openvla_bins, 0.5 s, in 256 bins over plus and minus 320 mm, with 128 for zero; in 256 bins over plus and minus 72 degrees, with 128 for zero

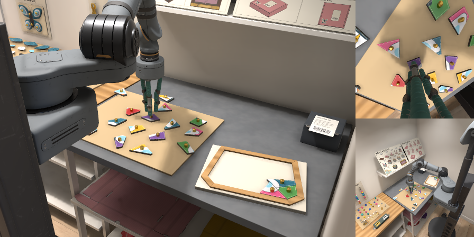R -99 -33 1277, -2 87 50, 81 31 -50, 24. Base. Camera 666, 1 -86 -50

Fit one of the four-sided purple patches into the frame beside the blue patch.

128 133 131 128 128 128 50 128 128 128
